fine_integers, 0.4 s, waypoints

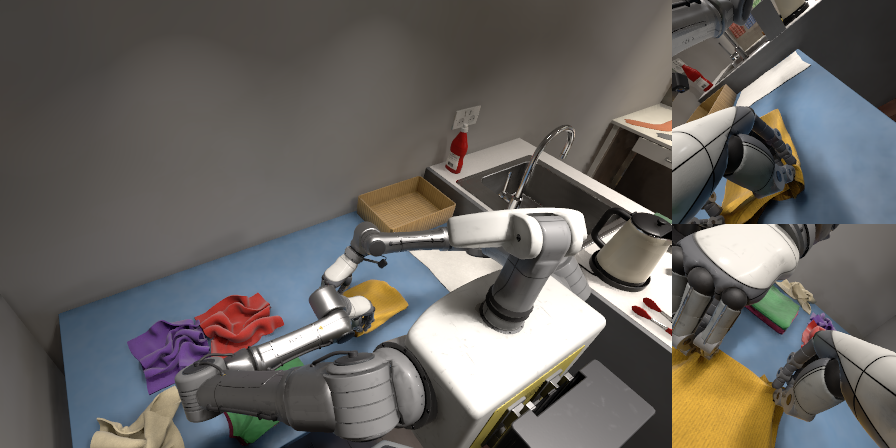R 541 -17 65, -1 9 -100, -12 99 9, 0, tips 18 48 132, 25 62 135, 6 58 134, -11 56 131. L 411 -28 64, 1 -9 -100, -12 99 -9, 0, tips 18 -48 132, 26 -61 135, 7 -59 135, -11 -56 131. Base. Camera -120 446 1081, 63 -42 -66, -52 -85 5
54116,-1664,6501,1828,-31318,-1444,0,1831,4803,13201,2506,6179,13533,623,5785,13417,-1114,5577,13138,41063,-2813,6372,-1860,31279,-1365,0,1825,-4758,13193,2555,-6075,13524,685,-5937,13464,-1099,-5617,13124,0,0,0

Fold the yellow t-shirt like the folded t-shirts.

54783,-1724,12626,1437,-31199,-2596,0,1931,6591,12384,2207,4686,13036,605,5311,13198,-1114,5477,13138,41202,-2467,12611,-1499,31239,-2515,0,1930,-6482,12383,2250,-4666,12931,585,-5337,13164,-1100,-5601,13123,7,0,-1
